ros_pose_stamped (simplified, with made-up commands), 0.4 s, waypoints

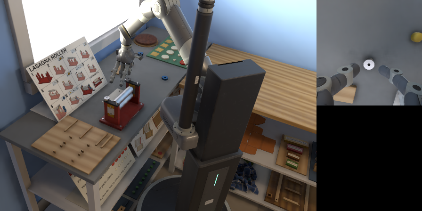R 624 184 906, 0 0 -100, -70 72 0, 37, tips 0 -31 176, 30 119 162, 0 29 178, -30 125 157. Base. Camera -822 657 1870, 71 -35 -62, -38 -92 8
pose: {position: {x: 0.6238, y: 0.1835, z: 0.9061}, orientation: {x: 0.377, y: -0.926, z: 0.000, w: 0.000}}
gripper: {position: 0.0368}
thumb: {thumb_x: 0.0000, thumb_y: -0.0310, thumb_z: 0.1757}
index: {index_x: 0.0303, index_y: 0.1188, index_z: 0.1621}
middle: {middle_x: 0.0000, middle_y: 0.0290, middle_z: 0.1781}
ring: {ring_x: -0.0303, ring_y: 0.1246, ring_z: 0.1566}
base: {forward: 0.0000, left: 0.0000, turn_left: 0.000}

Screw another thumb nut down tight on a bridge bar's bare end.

pose: {position: {x: 0.6235, y: 0.1835, z: 0.8832}, orientation: {x: 0.377, y: -0.926, z: 0.000, w: 0.001}}
gripper: {position: 0.0366}
thumb: {thumb_x: 0.0000, thumb_y: -0.0312, thumb_z: 0.1756}
index: {index_x: 0.0303, index_y: 0.1243, index_z: 0.1565}
middle: {middle_x: 0.0000, middle_y: 0.0293, middle_z: 0.1779}
ring: {ring_x: -0.0303, ring_y: 0.1247, ring_z: 0.1565}
base: {forward: 0.0001, left: 0.0000, turn_left: 0.001}
